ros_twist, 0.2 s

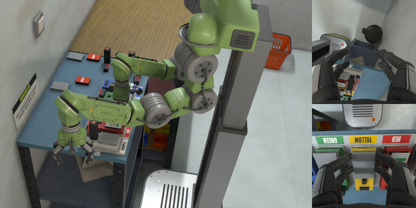R 357 8 44, 0 0 -100, 0 100 0, 48, tips 19 -32 146, 18 32 145, -18 31 146, -18 -33 146. L 441 406 164, 0 0 -100, 96 27 0, 76, tips 18 46 146, 18 -46 147, -18 -46 147, -18 46 147. Base. Camera 127 1242 1226, 5 -74 -67, -99 -14 9

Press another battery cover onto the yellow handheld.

right_twist: {linear: {x: 0.000, y: 0.000, z: 0.000}, angular: {x: 0.00, y: 0.00, z: 0.00}}
right_gripper: {position: 0.033}
right_thumb: {thumb_x: 0.000, thumb_y: 0.000, thumb_z: 0.000}
right_index: {index_x: 0.000, index_y: 0.000, index_z: 0.000}
right_middle: {middle_x: 0.000, middle_y: 0.000, middle_z: 0.000}
right_ring: {ring_x: 0.000, ring_y: 0.000, ring_z: 0.000}
left_twist: {linear: {x: 0.000, y: 0.000, z: 0.000}, angular: {x: 0.00, y: 0.00, z: 0.00}}
left_gripper: {position: 0.077}
left_thumb: {thumb_x: 0.000, thumb_y: 0.000, thumb_z: 0.000}
left_index: {index_x: 0.000, index_y: 0.000, index_z: 0.000}
left_middle: {middle_x: 0.000, middle_y: 0.000, middle_z: 0.000}
left_ring: {ring_x: 0.000, ring_y: 0.000, ring_z: 0.000}
cmd_vel: {linear: {x: 0.000, y: 0.000}, angular: {z: 0.00}}
